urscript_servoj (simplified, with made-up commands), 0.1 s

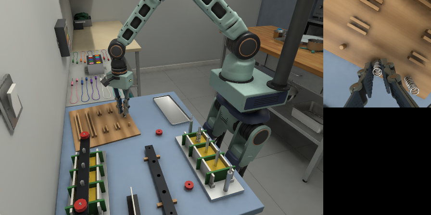R joints 11 42 0 100 1 38 -63, 531 -92 47, 0 1 -100, 78 -62 -1, 17. Torso joints 439. Base. Camera 615 760 586, -25 -81 -53, -96 30 1
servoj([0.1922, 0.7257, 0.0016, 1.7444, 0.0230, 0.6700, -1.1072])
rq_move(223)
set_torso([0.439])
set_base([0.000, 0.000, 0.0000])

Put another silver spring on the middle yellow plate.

servoj([0.1907, 0.6919, 0.0022, 1.7491, 0.0216, 0.6989, -1.1037])
rq_move(230)
set_base([0.000, 0.000, -0.0001])
